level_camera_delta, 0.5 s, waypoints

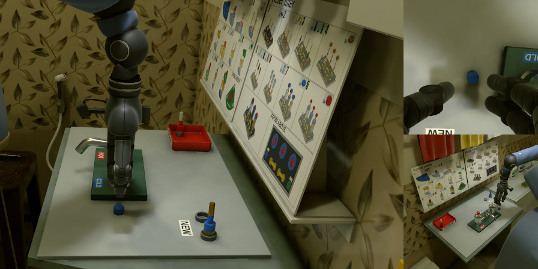R -121 420 900, -1 100 4, -17 -4 98, 39, tips 0 -32 177, 15 30 178, -15 30 178. Camera 510, 3 33 94, 100 -10 0

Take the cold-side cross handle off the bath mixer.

R496424528498463500509t500496500i500505500m500505500
